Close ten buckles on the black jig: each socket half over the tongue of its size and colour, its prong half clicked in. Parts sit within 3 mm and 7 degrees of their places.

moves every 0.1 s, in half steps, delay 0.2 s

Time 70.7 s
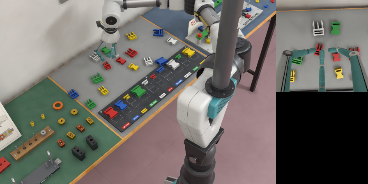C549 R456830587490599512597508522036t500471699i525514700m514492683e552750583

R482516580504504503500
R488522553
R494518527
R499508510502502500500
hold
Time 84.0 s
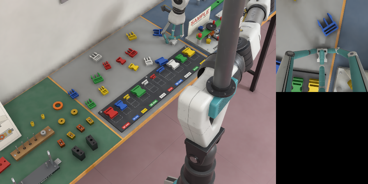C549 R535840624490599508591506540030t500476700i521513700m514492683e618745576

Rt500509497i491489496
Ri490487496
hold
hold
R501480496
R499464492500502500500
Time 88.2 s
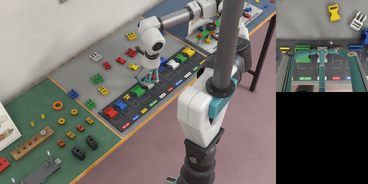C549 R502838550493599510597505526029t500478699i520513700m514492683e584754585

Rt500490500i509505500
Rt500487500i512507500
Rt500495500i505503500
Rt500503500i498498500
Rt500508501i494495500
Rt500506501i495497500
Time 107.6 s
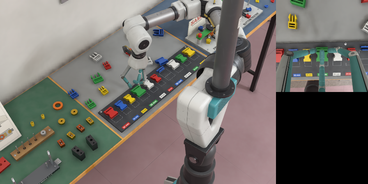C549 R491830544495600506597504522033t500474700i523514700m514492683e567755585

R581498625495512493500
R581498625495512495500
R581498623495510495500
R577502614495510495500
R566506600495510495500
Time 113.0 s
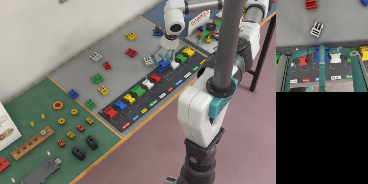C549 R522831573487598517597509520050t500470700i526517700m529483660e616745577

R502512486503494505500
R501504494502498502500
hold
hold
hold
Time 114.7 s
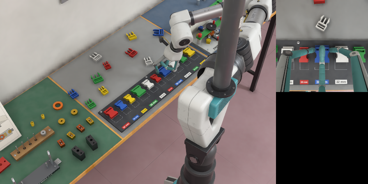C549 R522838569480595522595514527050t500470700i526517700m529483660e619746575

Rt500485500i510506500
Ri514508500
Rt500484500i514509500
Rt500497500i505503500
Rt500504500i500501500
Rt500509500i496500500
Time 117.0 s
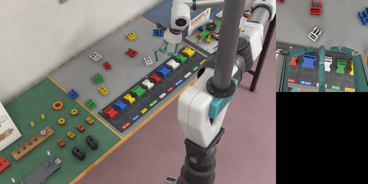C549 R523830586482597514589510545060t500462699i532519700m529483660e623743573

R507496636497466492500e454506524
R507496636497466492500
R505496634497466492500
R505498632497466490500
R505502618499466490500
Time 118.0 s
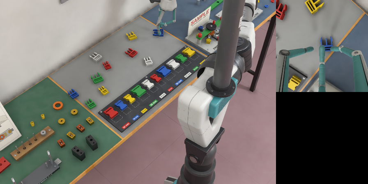C549 R525832638491600500561505579060t500462699i532519700m529483660e602747582

hold
hold
hold
Rt500502500i499499500m493504510
Rm487508513
Rm486508513
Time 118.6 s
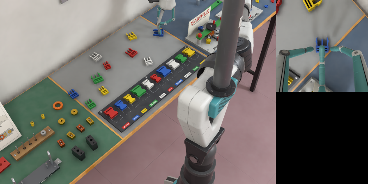C549 R525834641494600500556503583060t500462699i532519700m529483660e598748583

Rm490506510
Rm494503508
Rm496502506
Rm495502506
Rm495503506
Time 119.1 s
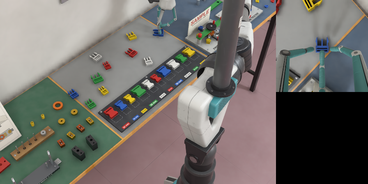C549 R525834641494600500556503583045t500464700i531518700m513493679e598748583

Rm495503506
Rm496503506
Rm496502505
Rm495503505
Rm495503505
Rm495503505
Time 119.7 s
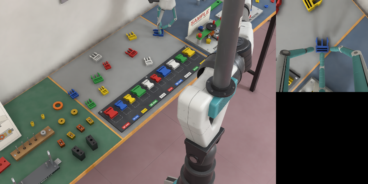C549 R525834641494600500556503583039t500464700i531518700m504498690e598748583

R502500498m495503505
R504508499502498502500m495503504
R504516499
R503522496
R501520496
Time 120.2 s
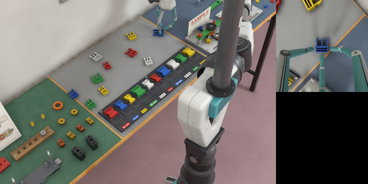C549 R525834641494600500556503583039t500464700i531518700m496503698e598748583

R499518496
R501512496
hold
hold
hold
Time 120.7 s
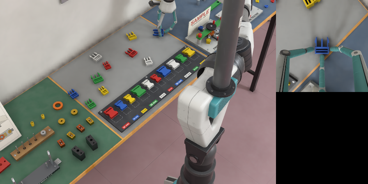C549 R526839641493600501555503583040t500464700i531518700m494503699e598750583

hold
R500496498
Rt500507500i494496499
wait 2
Rt500505500i494496500
Rt500507499i491493499
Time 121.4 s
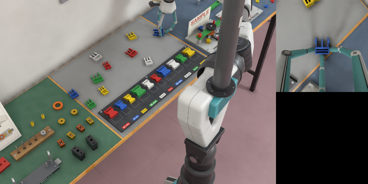C549 R526839641493600501555503583035t500468700i528517700m494503699e598750583

Rt500508499i489491499
Rt500509498i488488497
Rt500510497i488485496
Rt500511497i489483495
hold
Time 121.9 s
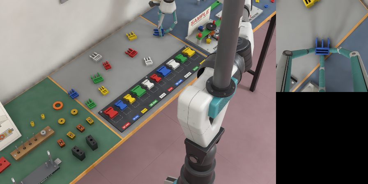C549 R526839641493600501555503583032t500470700i525518701m494503699e598750583

hold
R501480496500502500500
R501462490500504500500
R503446462500512500500
R508444428500520500500
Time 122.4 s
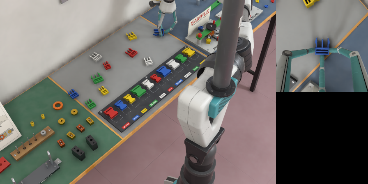C549 R526838641493600501555503583032t500470700i525517700m494503699e598750583

R511458393500526500500
R515474369500530500500
R517490355500530500500
R518496349498530500500
R516496349498530500500
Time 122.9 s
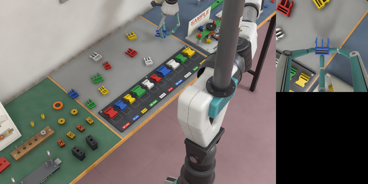C549 R528830625493600503567503574032t500470700i525517700m494503699e609746580

R516496349498530500500
R516498349498530500500
R518498349498530500500
R518498349498530502500
R518498349498530500500
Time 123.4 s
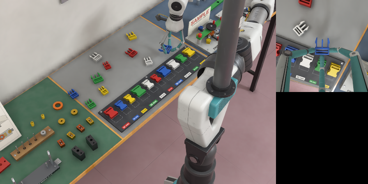C549 R531830595494600504581503558032t500470700i525517700m494503699e621743574

R518498349498530500500
R517498353498530500500
R515506367498530500500
R512516389498530500500
R507528426498522500500
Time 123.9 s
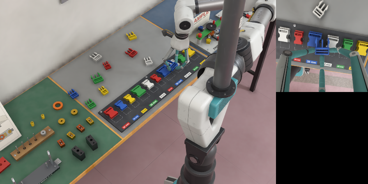C549 R535830566494600505591503540032t500470700i525517700m494503699e626742572

R504534460498514500500
R502526484
R501514494
hold
hold
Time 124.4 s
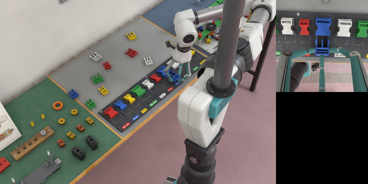C549 R537836554495600505596503529032t500470700i525517700m494503699e623744573

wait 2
R500502498502502500500
R498506500
R495506503
R493502505
R491498507
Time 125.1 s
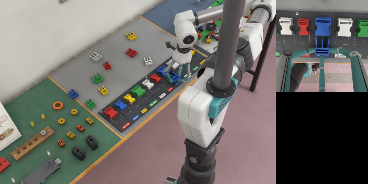C549 R536837554495600506596503528032t500470700i525517700m494503699e623744573

R489498508
R489498508
R488498510
R491498509
R491498509
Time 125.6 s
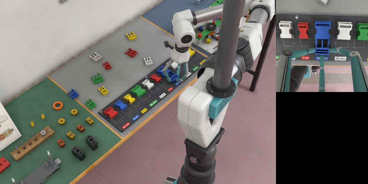C549 R535837556495600506596503528032t500469700i525517700m494503699e622745574

R491498509
R489498508
R489498508
R489498508
R489498508e495492503
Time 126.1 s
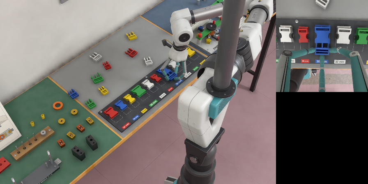C549 R533837558495600506596503528032t500469700i525517700m494503699e620745575

R489498508e495490503
R489498508e498496502
R491498509e498502500
R491498509e500504500
R488498510e498500502
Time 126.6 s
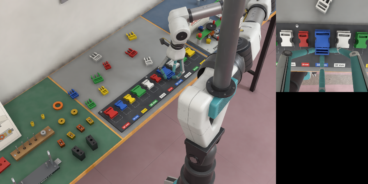C549 R530837561495600506596503528032t500470699i525517700m494503699e618745576

R486498512
R500498498500500500500t500502500i501496499m501499500
Ri502493499m502498500
Rt500503501i504489499m504496500
Rt500505500i503485499m505496499
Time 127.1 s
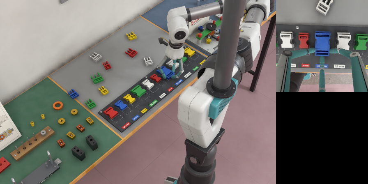C549 R530837561495600505596503528033t500470700i524519700m493504700e617746576

Rt500508499i501483498
Rt500510498i498483498m504497498
R498498498502500500500
R501498496
R503498492
R505498493
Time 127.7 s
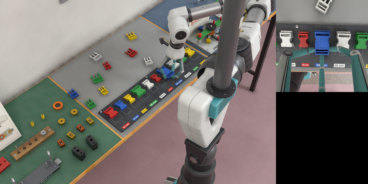C549 R530837561495600505596503528033t500469700i529515700m495502700e618745576

R503498492
hold
Rt500504498i490502498m497503500
Rt500506497i485503497m494505500
Rt500509497i481503496m494505501
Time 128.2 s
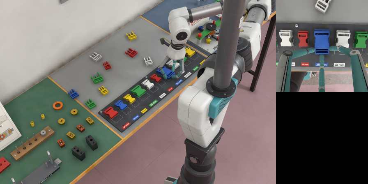C549 R531837561495600506596503527033t500469700i531513700m497501699e618745576

R503498496500500500500t500495499i497502499m499501501
Rt500487500i510498500m502498500
Rt500482501i522494502
Rt500490501i516496501
Rt500502501i503500501m501499500
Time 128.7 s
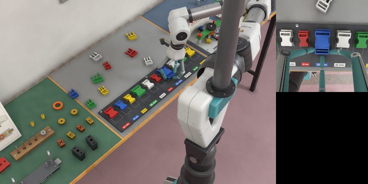C549 R531837560495600506596503528038t500464699i524519699m492505700e618745576

Rt500511500i494503499
Rt500511500
hold
Ri499501500
hold
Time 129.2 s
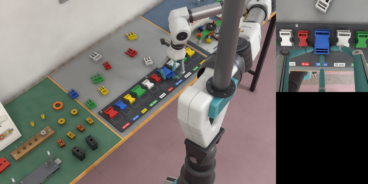C549 R531837560495600506596503528042t500464700i534518699m494503700e619745576

hold
R503482494
R499466492500502500500
R473456492500506500500
R437458491500510500500
R400470494500512500500
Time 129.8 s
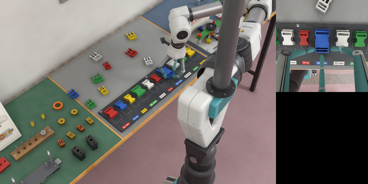C549 R531834560495600506596503527040t500466700i533519699m494503700e619745575

R376484494500512500500
R366492493500512500500
R360496490500512500500
R360496490502514500500
R360498490502514500500
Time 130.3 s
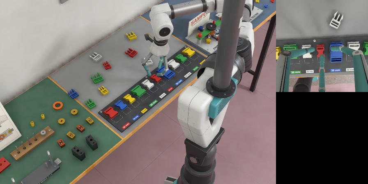C549 R510830559496600506598503520040t500466700i533519699m494503700e599749583

R360496492502514502500
R360498492500512502500
R360498492500512502500
R360498492500512502500
R362498492502514502500
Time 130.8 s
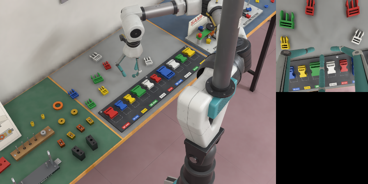C549 R481830558496600506599503510040t500466700i533519699m494503700e570754585

R366498493502514502500
R378502493502514502500
R394508493502512500500
R422514495502510500500
R448518495502508502500
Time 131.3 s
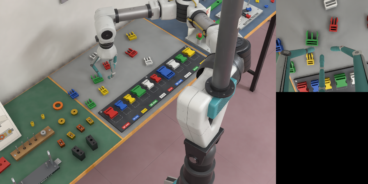C549 R454830556497600506600503501040t500466700i533519699m494503700e543756579

R474514496
R490508497
hold
R500498498500500500500
R500498498
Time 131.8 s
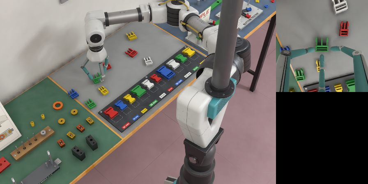C549 R446833556497600507600504496040t500466700i533519699m494503700e534758575

hold
hold
R500506498
R500514498500502500500
R500522498
R500524498
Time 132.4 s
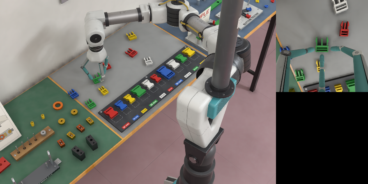C549 R446834556497600507600503496040t500466700i533519699m494503700e534758575

R501520496500500500500
R501516496
hold
hold
hold
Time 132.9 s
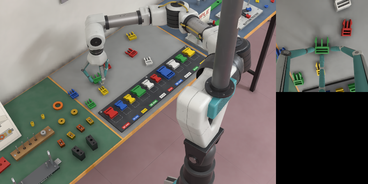C549 R446839556497600506600503496040t500466700i533519699m494503700e534760574

hold
R500498498t500507500i492495500
Rt500506500
Rt500504500
Rt500503499i492495499
Rt500505499i490492499
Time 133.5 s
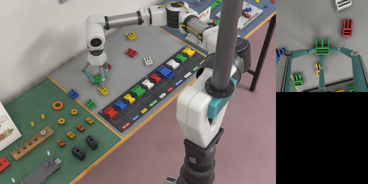C549 R445839556497600506600503496034t500470700i529517700m494503700e534760574

Rt500506498i487490498
Rt500508498i487487497
Rt500510498i487485496
Rt500512498i489483496
hold
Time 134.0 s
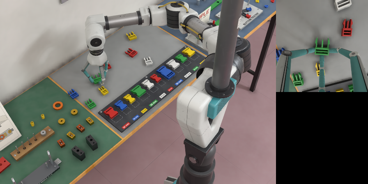C549 R446839556497600506600503496032t500469700i524517700m494503700e534760574

hold
R501482496
R505466495500498500500e505480507
R524450485500492500500
R551446471500488500500
R581458455500484500500
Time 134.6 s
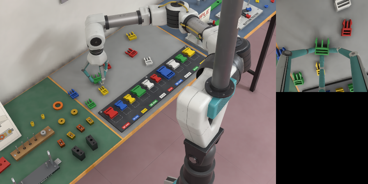C549 R446837556497600506600503496032t500469700i525516700m494503700e534759575

R603474442500482500500
R616488436500482500500
R621494432498482498500
R621498430498482498500
R621498430498482498500
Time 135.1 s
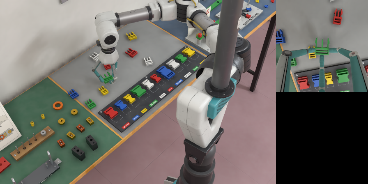C549 R461830548495600506600504506032t500469700i525516700m494503700e545756580

R621498430500482498500
R623498431500482498500
R621498430500482498500
R619500434498482498500e570496508
R603508442498482498500e560500505
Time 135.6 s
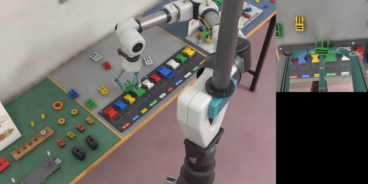C549 R485830535495600506598504519032t500469700i525516700m494503700e560757583

R584520451498484498500e550502503
R553530467500488500500
R527534482500492500500
R509524491
hold
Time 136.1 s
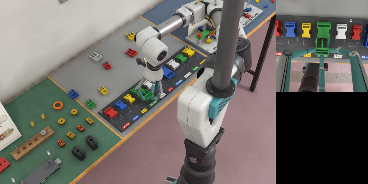C549 R505833524495600505595504530032t500469700i525516700m494503700e570757584

R500504498
hold
hold
hold
R498500498
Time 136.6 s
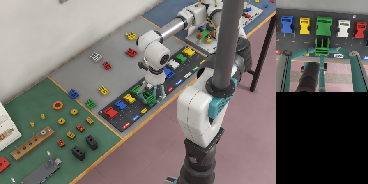C549 R506836524494600505595504532032t500469700i525516700m494503700e571759584

R498504500500502498500
R496504501
R495504503
R493500505502502500500
R491500507
R489500508
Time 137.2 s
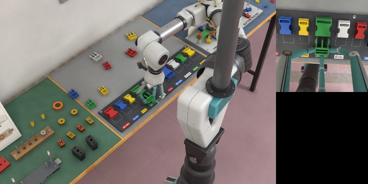C549 R506837524495600505595503531032t500469700i525516700m494503700e571759584

R489500508
R489500508
R489500508
R489500508
R489500508
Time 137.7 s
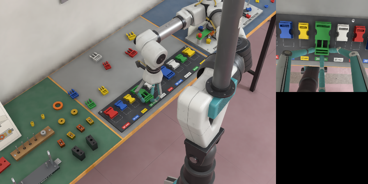C549 R504837527495600506595503530032t500469700i525516700m494503700e570759584

R489500508
R489500508
R489500508
R489500508
R488500510
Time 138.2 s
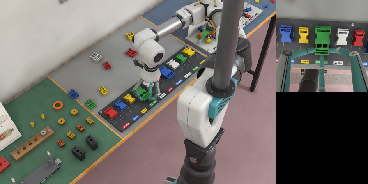C549 R501837529495600506595503530032t500469700i525516700m494503700e570759584

R488500510
R488500510
R489498508
R488498510
R486500512t500503500i501497499
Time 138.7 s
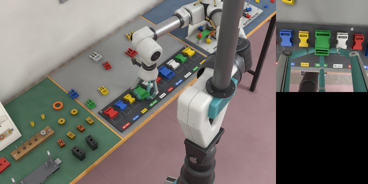C549 R499837531495600505595503531032t500469700i524517700m494503700e570758584

R500498498500500500500t500504499i503494498m502499499
Rt500505499i505490497m505498498
Rt500507499i504486497m508495497
R503498496t500508499i501485498m509494497
Rt500510498i497484499m508493497
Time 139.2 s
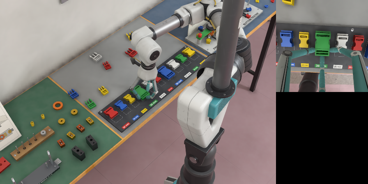C549 R499837531496600505595503531035t500469700i528517699m493505700e570758584

hold
hold
R501498494
R503498492
R505498491
hold
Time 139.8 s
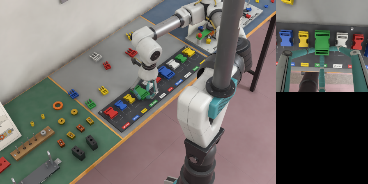C549 R500837531496600505595503530034t500469700i530514700m495503699e570758584

hold
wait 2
Rt500488500i504502500m495504501
Rt500485500i505503500m492506502
Rt500484499i506504500m490508502
Rt500497500i502503500m498501501
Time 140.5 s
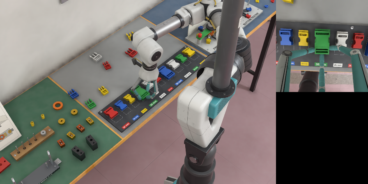C549 R500837530496600505595503530035t500467700i533513700m497501699e570759584

Rt500506500i498502500m504497499
Rt500511500i496500500m509493498
Rt500507500i497500500m507495499
Rt500502500i498501500m501499500
Rm498502501
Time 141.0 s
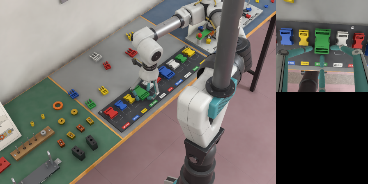C549 R500837530496600505595503531044t500460700i535517700m494503699e570759584

Rm497502500
Ri499501500
hold
hold
R503482496
R500468498
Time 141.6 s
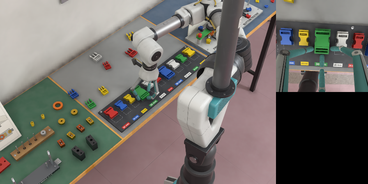C549 R500837530496600505595503531042t500462700i533519700m495503699e570759584

R483456518
R460458543
R435470572
R420484590
R411492598
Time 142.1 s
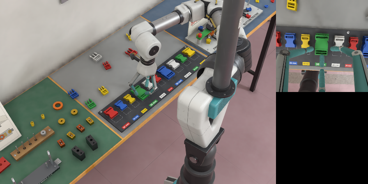C549 R497831534495600505595503531042t500462700i533519700m494503699e570756584

R411496602502500502500
R408496604e472488500
R408496604
R408496604
R408498604
